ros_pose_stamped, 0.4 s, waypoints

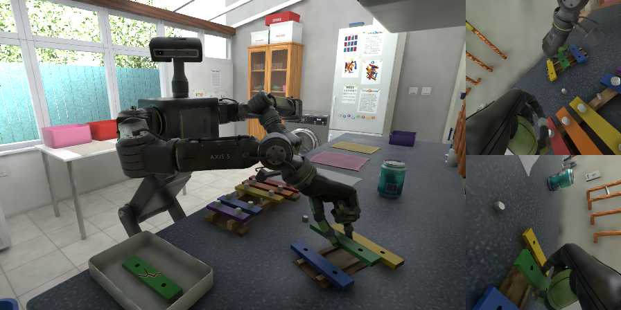R 710 -185 52, 51 -23 -83, 40 92 -1, 14, tips 15 26 124, 16 65 125, 7 44 69, -10 40 61, -21 39 55. L 489 -10 102, 7 -2 -100, -98 18 -7, 3, tips 16 -33 106, 19 -59 109, 7 -45 63, -10 -43 55, -22 -42 51. Base. Camera 813 -671 352, -60 75 -28, 79 62 0
right_pose: {position: {x: 0.7104, y: -0.1852, z: 0.0521}, orientation: {x: 0.192, y: 0.936, z: -0.063, w: 0.287}}
right_gripper: {position: 0.0138}
right_thumb: {thumb_x: 0.0151, thumb_y: 0.0257, thumb_z: 0.1240}
right_index: {index_x: 0.0158, index_y: 0.0647, index_z: 0.1251}
right_middle: {middle_x: 0.0066, middle_y: 0.0441, middle_z: 0.0694}
right_ring: {ring_x: -0.0097, ring_y: 0.0403, ring_z: 0.0611}
right_little: {little_x: -0.0207, little_y: 0.0393, little_z: 0.0550}
left_pose: {position: {x: 0.4891, y: -0.0099, z: 0.1020}, orientation: {x: -0.641, y: 0.767, z: -0.032, w: 0.021}}
left_gripper: {position: 0.0034}
left_thumb: {thumb_x: 0.0165, thumb_y: -0.0334, thumb_z: 0.1062}
left_index: {index_x: 0.0191, index_y: -0.0588, index_z: 0.1087}
left_middle: {middle_x: 0.0067, middle_y: -0.0447, middle_z: 0.0626}
left_ring: {ring_x: -0.0098, ring_y: -0.0430, ring_z: 0.0554}
left_little: {little_x: -0.0219, little_y: -0.0422, little_z: 0.0505}
base: {forward: 0.0000, left: 0.0000, turn_left: 0.000}

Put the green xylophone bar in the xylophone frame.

right_pose: {position: {x: 0.6483, y: -0.1733, z: 0.0933}, orientation: {x: 0.152, y: 0.944, z: -0.048, w: 0.289}}
right_gripper: {position: 0.0000}
right_thumb: {thumb_x: 0.0171, thumb_y: 0.0463, thumb_z: 0.1178}
right_index: {index_x: 0.0189, index_y: 0.0454, index_z: 0.1184}
right_middle: {middle_x: 0.0067, middle_y: 0.0442, middle_z: 0.0651}
right_ring: {ring_x: -0.0097, ring_y: 0.0413, ring_z: 0.0572}
right_little: {little_x: -0.0208, little_y: 0.0399, little_z: 0.0521}
left_pose: {position: {x: 0.4887, y: -0.0099, z: 0.1022}, orientation: {x: -0.641, y: 0.767, z: -0.032, w: 0.021}}
left_gripper: {position: 0.0000}
left_thumb: {thumb_x: 0.0169, thumb_y: -0.0387, thumb_z: 0.1039}
left_index: {index_x: 0.0201, index_y: -0.0516, index_z: 0.1049}
left_middle: {middle_x: 0.0067, middle_y: -0.0448, middle_z: 0.0626}
left_ring: {ring_x: -0.0099, ring_y: -0.0432, ring_z: 0.0551}
left_little: {little_x: -0.0215, little_y: -0.0422, little_z: 0.0505}
base: {forward: -0.0001, left: -0.0001, turn_left: 0.000}
